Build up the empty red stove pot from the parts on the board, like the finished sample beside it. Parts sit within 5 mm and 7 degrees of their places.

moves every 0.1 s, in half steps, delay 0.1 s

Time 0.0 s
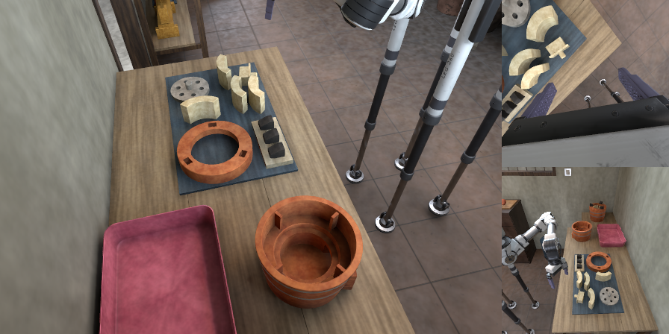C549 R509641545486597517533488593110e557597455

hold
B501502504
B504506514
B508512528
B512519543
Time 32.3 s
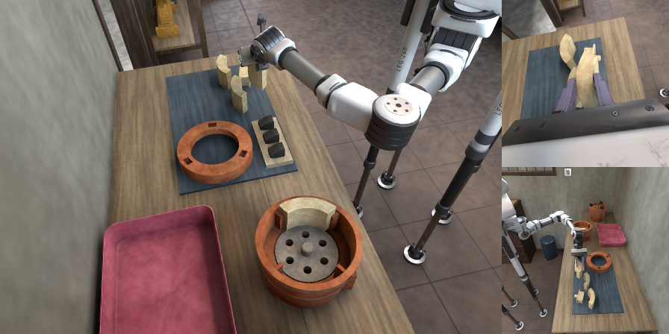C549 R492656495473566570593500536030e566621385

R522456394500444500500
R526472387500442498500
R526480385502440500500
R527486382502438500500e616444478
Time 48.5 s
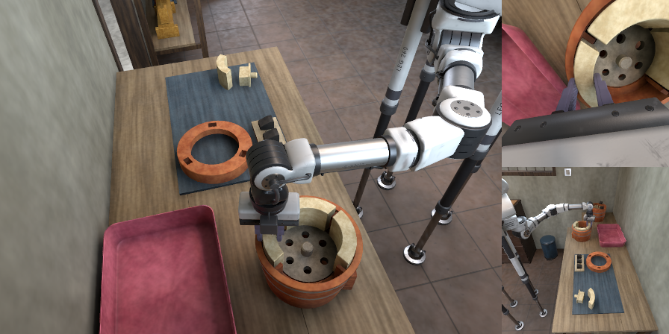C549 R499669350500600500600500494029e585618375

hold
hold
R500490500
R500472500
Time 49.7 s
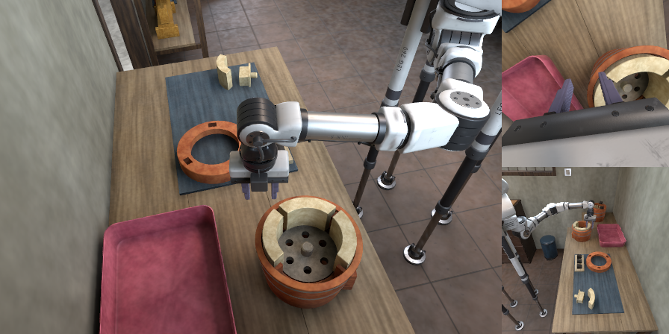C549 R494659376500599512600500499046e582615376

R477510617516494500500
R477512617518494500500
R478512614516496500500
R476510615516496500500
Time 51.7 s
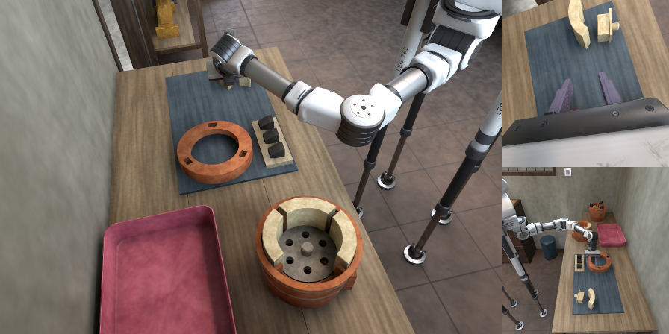C549 R469669494489577563599500517046e545636405

R476510615515494504500
R478510614517494504500
R478512606515496504500
R480512595513496503500
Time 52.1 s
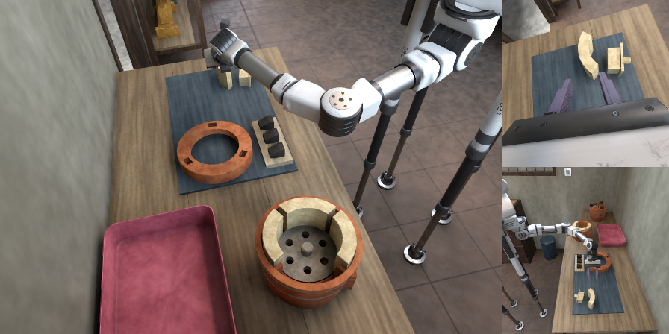C549 R464671518485570570598500521046e538641417

R484514578511496503500
R489514556509496502500
R493510531
R497504513
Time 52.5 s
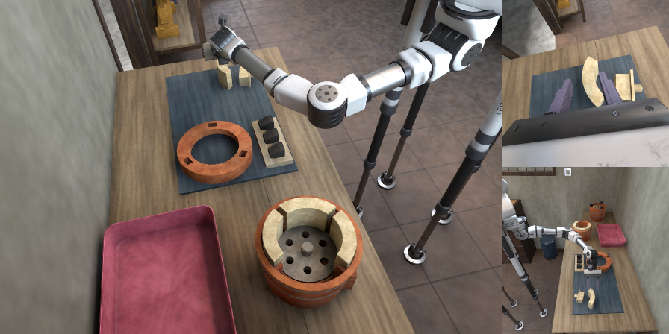C549 R461674533483564575597500523046e535644425

hold
hold
hold
R498514511500502502500
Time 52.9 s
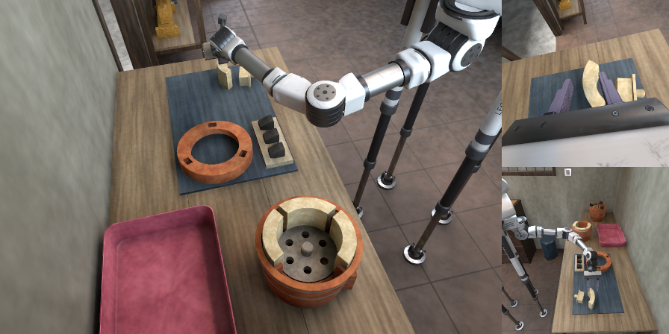C549 R461674533482564575597500523046e535644426

R497528521
R497546523
R497552513500502500500
R501548506
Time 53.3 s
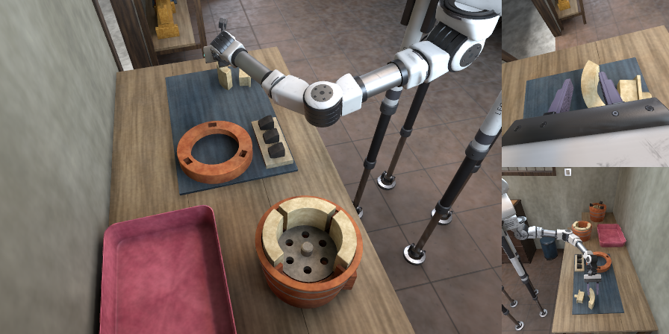C549 R460682537483564575598501522046e534648429

R500534502500500500500
R500518500
hold
hold
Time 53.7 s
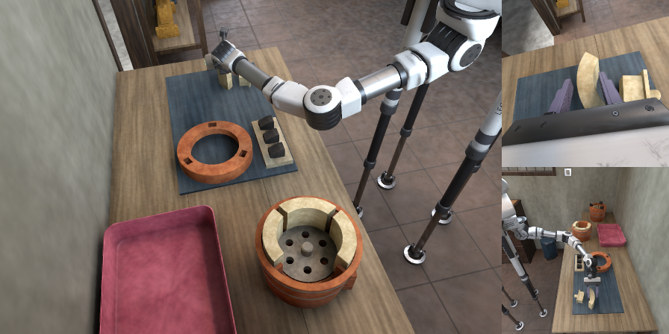C549 R460687537483564575598501522046e535650430

R500500500500500500460
R500500500500500500460
R500500500500500500460
hold
R500498500500500500465
hold
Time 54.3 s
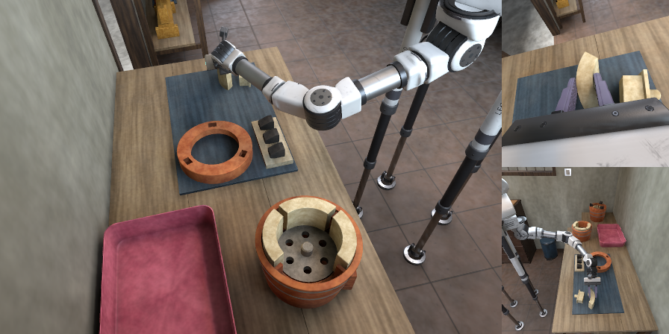C549 R460687537483564575598501522030e535650430

hold
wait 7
R501480498
R502462493
R506442474500496500500
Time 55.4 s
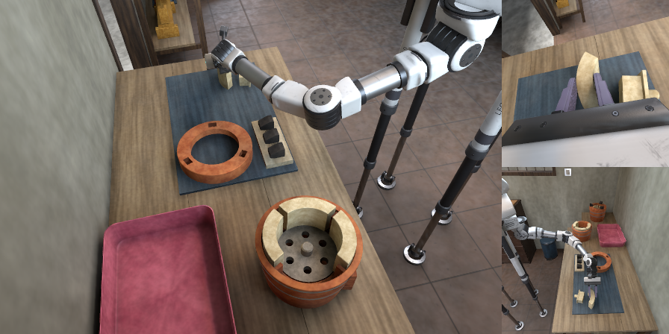C549 R461684537483564575598501522030e534648429

R511436452500490500500
R517438426500486500500
R523446408502484500500e541482412
R525458397502482500500
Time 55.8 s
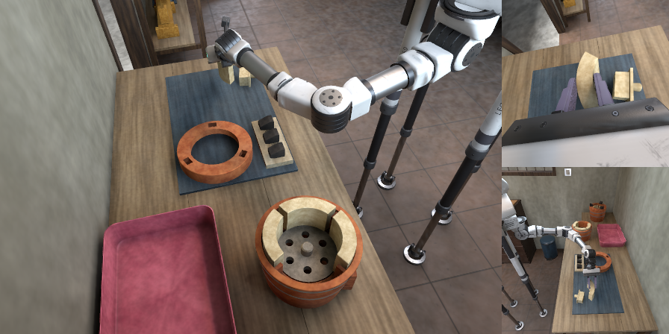C549 R464672523476564573595501531030e540642415

R526464393502482500500
R528472393500482500500
R527474391500480500500
R527478391500480500500
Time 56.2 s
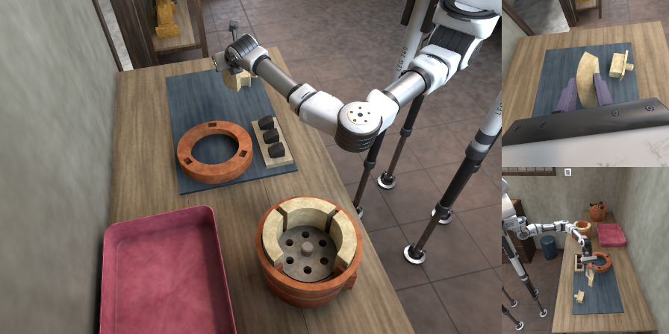C549 R470666501466564569590501543030e552640397

R527478389500480500500
R527478389500480500500
R527478389500480500500
R527478389502482500500
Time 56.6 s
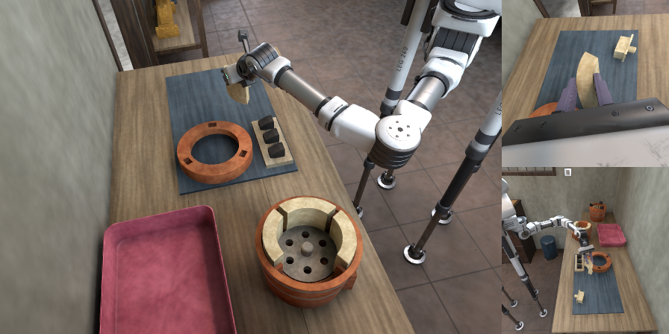C549 R476662479457564563583501556030e569637383

R527478389502482500500
R527478389500480500500
R527478391500480500500
R527476391500480500500
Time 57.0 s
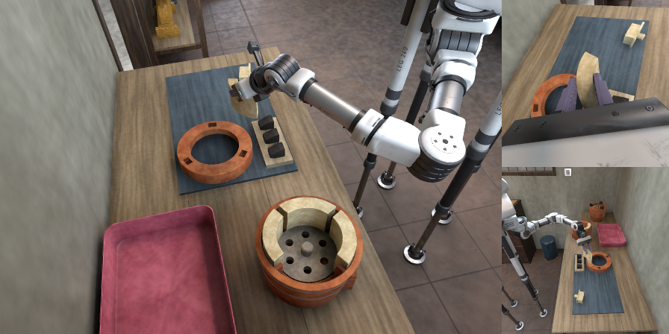C549 R482658456449564557574500567030e586636374

R527476389500480500500
R529478388500480500500
R529480390500480500500
R529478390500480500500
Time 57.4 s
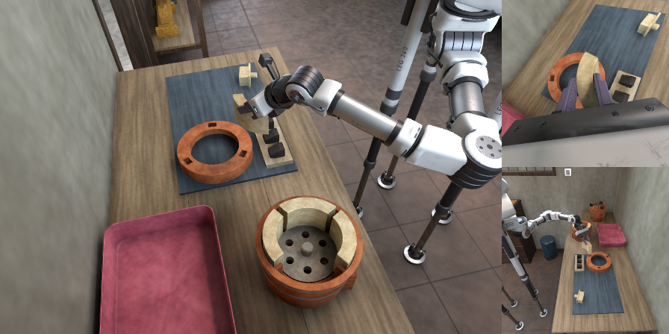C549 R488653433441564549564500577030e603636370

R529476388500480500500
R529478388500480500500
R529478388500480502500
R529478390500480500500
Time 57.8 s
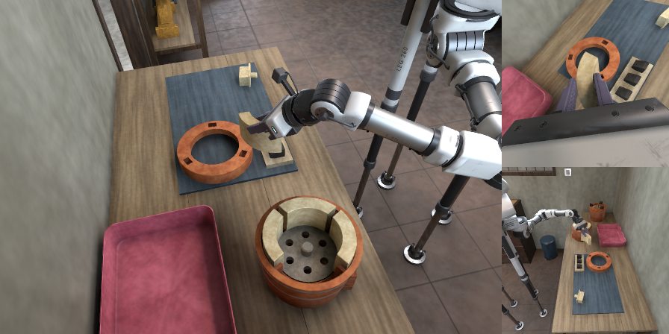C549 R494649410435564540553500585030e617635369

R529478390500482500500
R529478390500482500500
R529478388500480500500
R531478388500480500500
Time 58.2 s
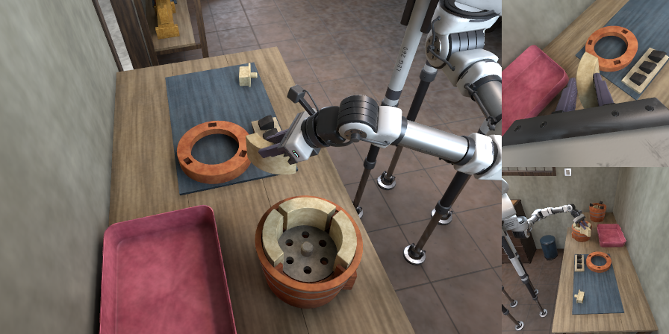C549 R500645387430564531541500591030e627634369

R531478390500480502500
R531480390502480500500
R529478390500480500500
R529478390500480500500
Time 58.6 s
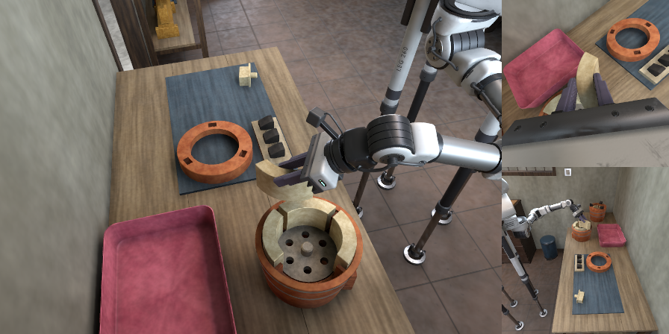C549 R506641365426564521527500596030e633633370

R531482390500480500500
R532486387500478500500
R531492390500480500500
R528502401500482500500
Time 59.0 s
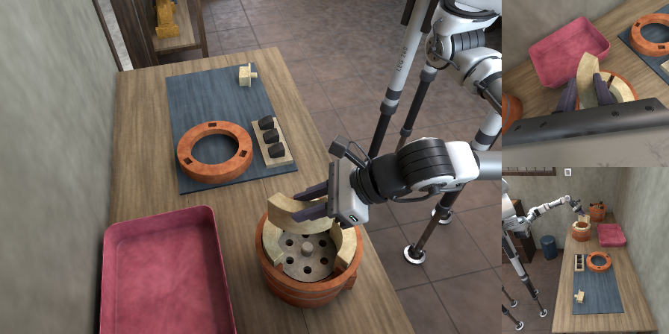C549 R513638341424564510513500599030e635631370

R523514416500484500500
R515524443500488502500
R509528469
R503518489500498500500
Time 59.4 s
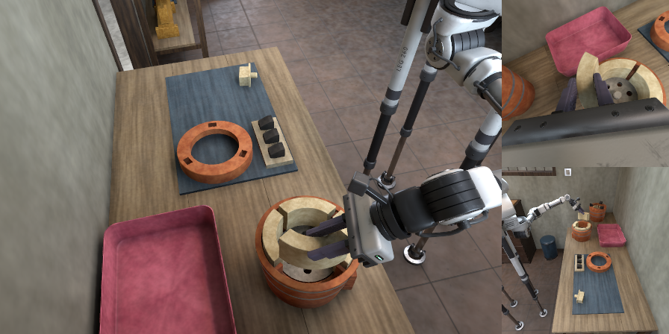C549 R516643329423564504505499600030e635633370

R501506498
hold
hold
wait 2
R497510505499500502500
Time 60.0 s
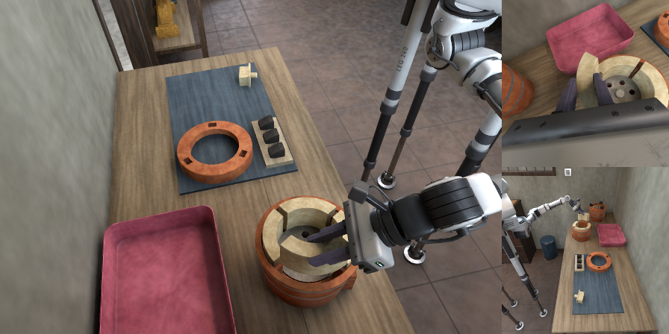C549 R516644328423564504505500600030e635633370

R496526507497500503500
R497538505
R500540500498502500500
R502544500
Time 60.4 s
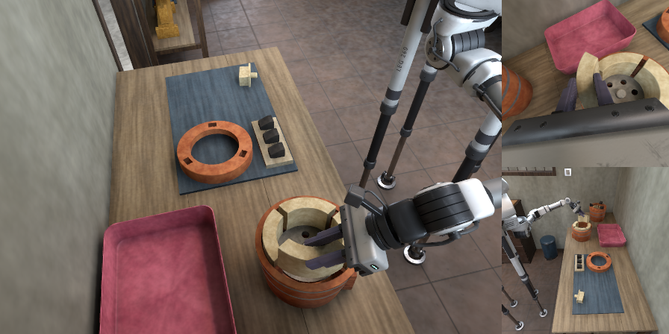C549 R515651329423563503505502600030e636637371

R502546500500500500500
R502544500
R500542500
R500540502
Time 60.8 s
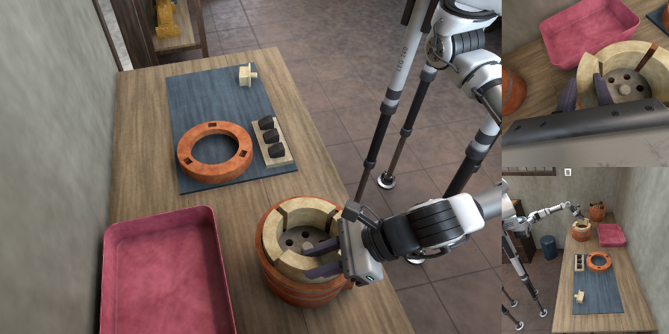C549 R516660329423563503505502600030e637643372

R500534502
R502524500
R500518500
hold
